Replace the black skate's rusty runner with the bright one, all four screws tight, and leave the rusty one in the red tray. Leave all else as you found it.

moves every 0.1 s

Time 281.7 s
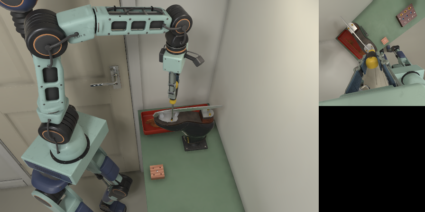C550 R516676420500600499481499402032e433596388

R500500500500446500500
R500500499500445500500
R500500499499446500500
R500500500499446500500
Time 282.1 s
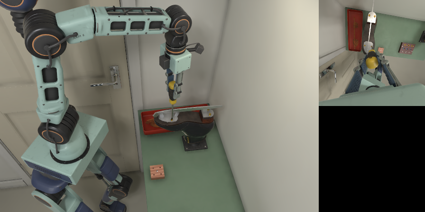C550 R515676419500600500560499420032e433596388

R501500500500446500500e503500495
R501501500500446501500
R501500499500446500500
R501500500500445500500
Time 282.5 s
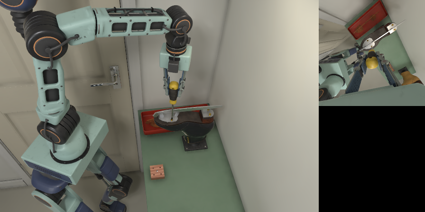C550 R516676419500600500600500490032e434596386

R501500500499446500500
R501501500500447500500
R500500500500452500500
R500501500500461500500
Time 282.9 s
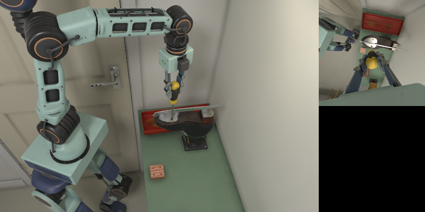C550 R516676419500600500579500561032e434596386

R500503500500478499500
R501504500500495499500
R501504500500516499500
R501504500500533499500
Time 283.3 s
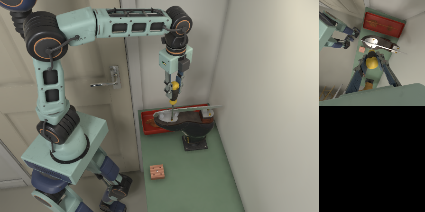C550 R516676419500600501582500558032e434596386

R500504500500545499500
R500503500500552499500
R501503500500556499500
R501503500500556499500
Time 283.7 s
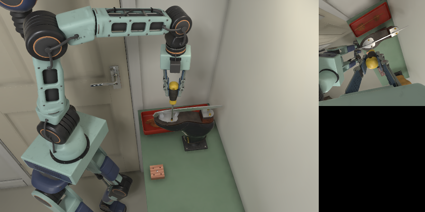C550 R515676419500600500599500485032e434596386

R501503500500556499500
R500503500500557499500
R500503500500555499500
R500503500500556499500
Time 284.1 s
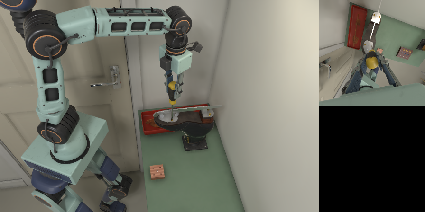C550 R515676419500600500555500417032e433596387

R501503500500556499500
R501503500500555499500
R501503500500556499500
R501503500500556499500
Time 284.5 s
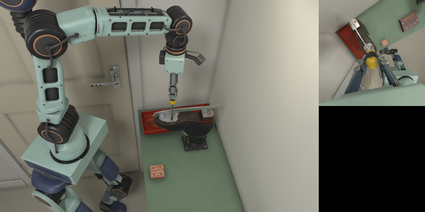C550 R515676419500600500476500403032e434596388

R501503500500557499500
R501502500500556499500
R501502500500557499500
R501502500500555499500
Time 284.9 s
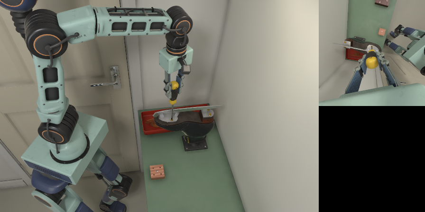C550 R516676420499600500412500453032e434596388

R501502500500556499500
R501502500500556499500
R501502500500557499500
R501502500500555499500
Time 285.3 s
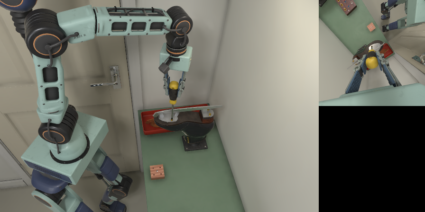C550 R516677420500600500406499533032e433596388

R501502500500549499500
R501502500500540499500
R501502500500525499500
hold
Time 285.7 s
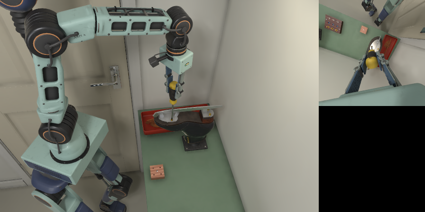C550 R516677420500600500431500573032e433596389

hold
hold
R501499500500500500500
R501497500500496500500
R500498500500483499500
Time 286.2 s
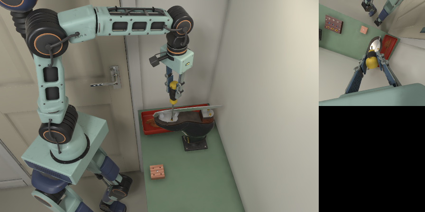C550 R516676420499600500430499571032e434596389

R499499500500469499500
R499500500500456500500
R500500500500449501500
R500500500500446501500
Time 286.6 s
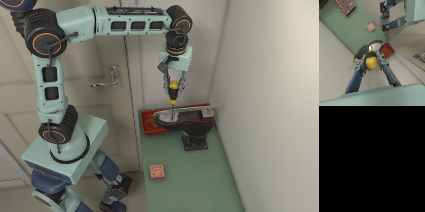C550 R516676420500600500402500518032e433596389

R500500500499445500500
R499500500499446500500
R500500500500446501500
R500500500500445501500
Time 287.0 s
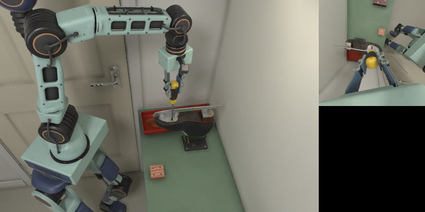C550 R516676420500600500421500439032e433596388

R500500500500446501500
R499500500500445500500
R500500499500446500500
R500500499500445500500
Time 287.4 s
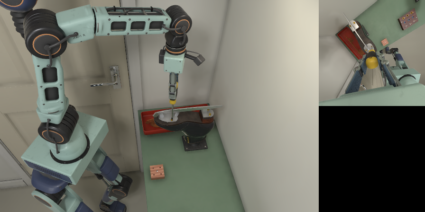C550 R515676419500600500492500400032e433595388

R500500500500446501500
R500500500500445500500
R500500500500444500500
R500500500499445500500
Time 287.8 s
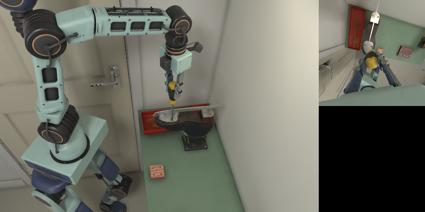C550 R515676419500600500569500427032e433595388

R501500499499447500500
R501500500500446500500
R501500500500446500500e502501495
R501501500500445500500
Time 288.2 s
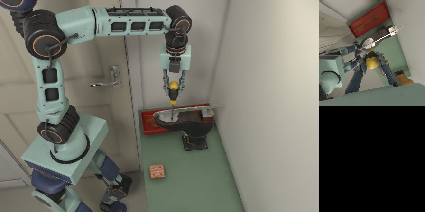C550 R516676419500600500600500502032e433596386

R501500499500448500500
R501500501500453500500
R500501501499462500500
R500503500500477499500
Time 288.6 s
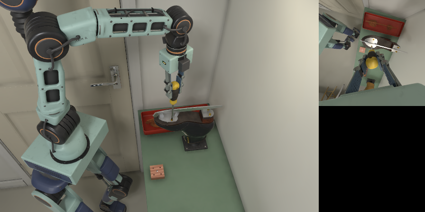C550 R516676419500600500576500565032e434596385

R500504499500495499500
R501503500500516499500
R501503500500533499500
R501503500500544499500
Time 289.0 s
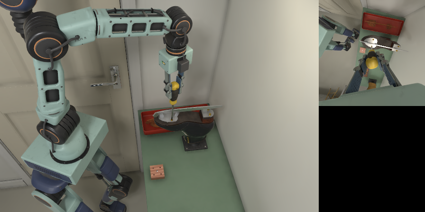C550 R516676419500600500586500551032e434596386

R500503500500551499500
R500503500500556499500
R500503500500555499500
R500503500500556499500
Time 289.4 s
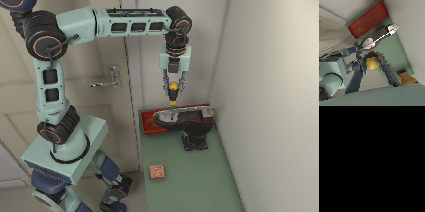C550 R515676419500600500597500474032e434596387

R501503500500556499500
R501503500500556499500
R501503500500556499500
R500503500500556498500
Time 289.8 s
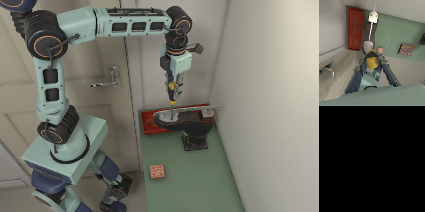C550 R515677419500600500546500411032e434596387

R500503500500556498500
R501503500500556499500
R502502500500555499500
R501502500500555499500
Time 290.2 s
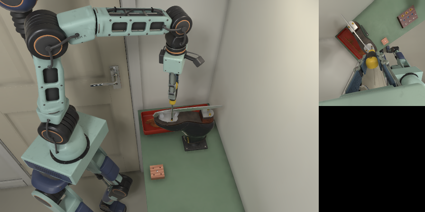C550 R515677420499600500466499406032e434596388

R501502500500557499500
R501502500500556499500
R501502500500556499500
R501502500500556499500
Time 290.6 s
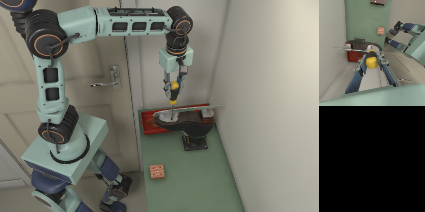C550 R516677420499600500408499462032e434596388

R501502500500556499500
R501502500500555499500
R501502500500554499500
R501502500500549499500
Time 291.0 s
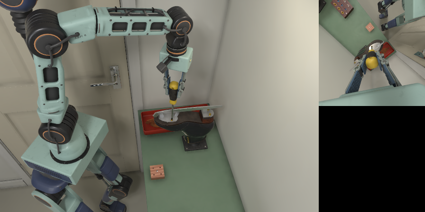C550 R516677420499600500409499542032e434596389

R501502500500540499500
R501502500500525499500
hold
hold
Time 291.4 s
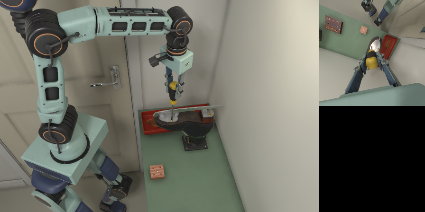C550 R516677420499600500431500573032e434596389

hold
R500499500500500499500
R500497500500496499500
R500497500500483500500
R500499500500469500500
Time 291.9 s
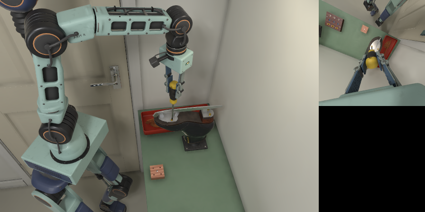C550 R516676420500600500423500564032e433596389

R500501500500457500500
R500500500500449500500
R500500500500445501500
R500500500500446501500
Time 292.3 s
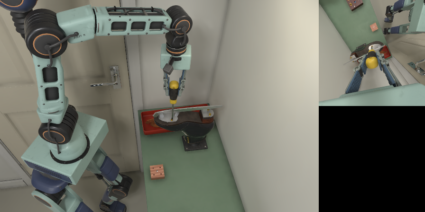C550 R516676420500600500400500496032e433596389

R499500500500446500500
R499500500500447500500
R500500499499446500500
R500500499499446501500
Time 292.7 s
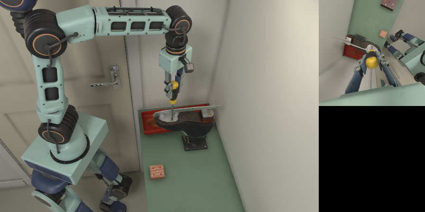C550 R515676420500600500435500424032e433596388

R500500500500445501500
R500500500500445500500
R500500500500447500500
R500500500500445500500
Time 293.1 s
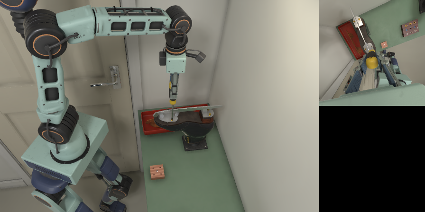C550 R515676419500600500512500401032e433596388

R500500499500445500500
R500500499500445500500
R501500500499446500500
R501500500499446500500
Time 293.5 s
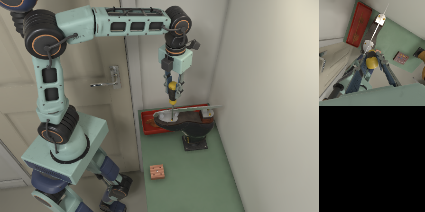C550 R515676419500600500582500442032e433596388

R501501500500446500500
R501501500500446500500
R501500500500445500500e502500495
R501500500500447500500
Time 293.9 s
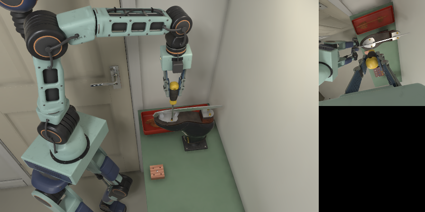C550 R516676419500600500598500522032e434596386

R501500499500454500500
R500501501500461500500
R500503501500478499500
R500504500500495499500
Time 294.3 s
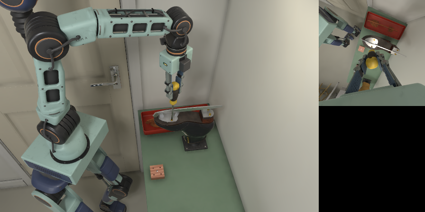C550 R516677419500600500572500570032e434596386

R500504500500515499500
R501504500500533499500
R501503500500546499500
R501503499500553499500
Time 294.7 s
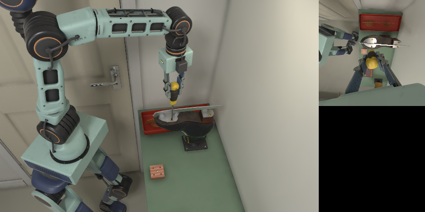C550 R516677419500600500593500536032e434596386

R500503499500556499500
R500503500500555499500
R500503500500556499500
R500503500500556499500
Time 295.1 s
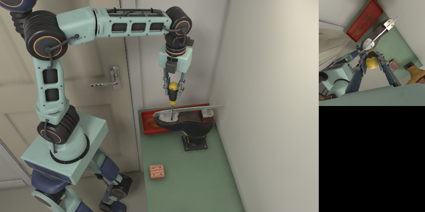C550 R515677419500600500589500455032e434596387

R500503500500555499500
R501503500500556499500
R501503500500556499500
R501503500500556499500
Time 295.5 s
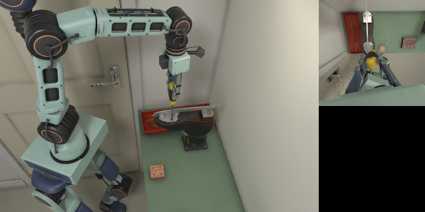C550 R515677419500600500527500404032e434596387

R501503500500556499500
R501503500500556499500
R501503500500555499500
R501502500500555499500
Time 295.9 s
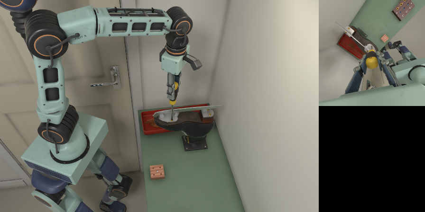C550 R515677420499600500447500415032e434596388

R501502500500556499500
R501502500500556499500
R501502500500557499500
R501502500500555499500
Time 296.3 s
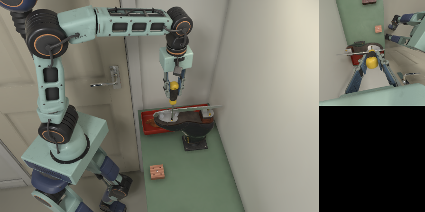C550 R516677420499600500402499482032e434596388

R501502500500555499500
R501502500500556499500
R501502500500549499500
R501502500500540499500
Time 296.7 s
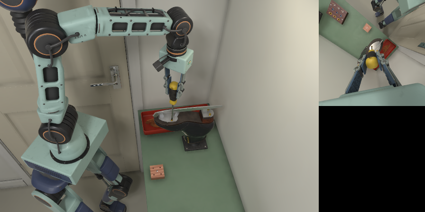C550 R516677420499600500418499557032e434596389

R500502500500524499500
R500502500500509499500
hold
hold
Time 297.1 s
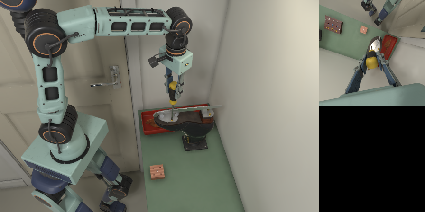C550 R516677420500600500432500573032e433596389

R501499500500499500500
R501497500500496500500
R500498500500483500500
R499499500500469500500
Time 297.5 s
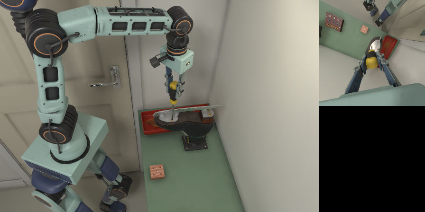C550 R516677420500600500423500564032e433596389

R500500500500457500500
R500500500500450500500
R499500500500447501500
R499500500500446501500
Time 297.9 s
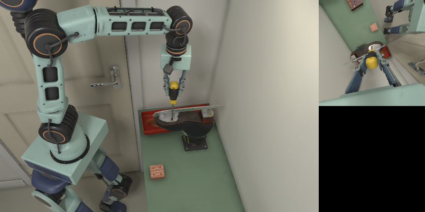C550 R516677420500600500400500496032e433596389

R500500499500446500500
R500500499500446500500
R500500500500445500500
R500500500500445501500
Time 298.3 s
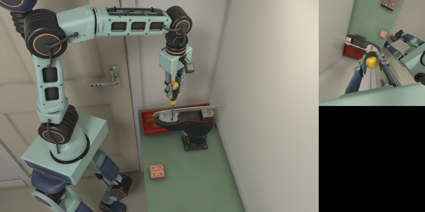C550 R516677419500600500435500424032e433596388

R500500500500446501500
R500500500500445500500
R500500499500446500500
R500500500500445500500
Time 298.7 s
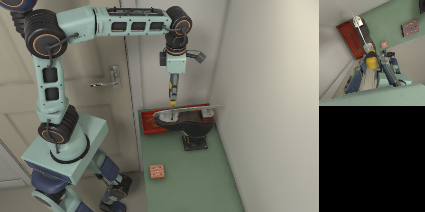C550 R516677419500600500512500401032e433596388

R500500500499445500500
R500500499499446500500
R501500499500446500500
R501500500500446500500
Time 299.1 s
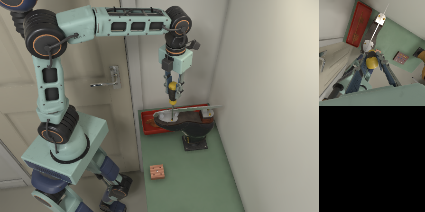C550 R516677419500600500582500443032e433596388

R501500500500446500500
R501501501500446500500
R500501500500446500500e501500495
R501500500500446500500
